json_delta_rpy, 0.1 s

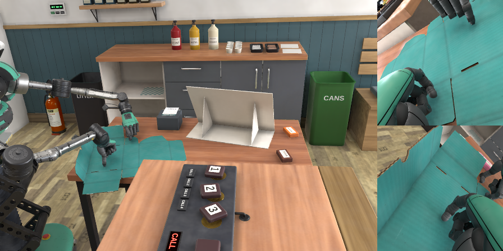R 505 -45 11, 1 0 -100, 4 100 0, 42, tips 15 8 118, 15 86 119, 6 44 74, -10 40 66, -22 39 60. L 611 164 1, 3 -14 -99, -20 97 -14, 29, tips 16 -16 107, 16 -77 107, 6 -44 74, -10 -40 66, -22 -39 59. Base. Camera 719 -1450 814, 11 90 -43, 99 -15 -5

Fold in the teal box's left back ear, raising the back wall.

{"right": {"grip": 0.42}, "left": {"position": {"x": 0.0, "y": -2.2, "z": -0.5}}}
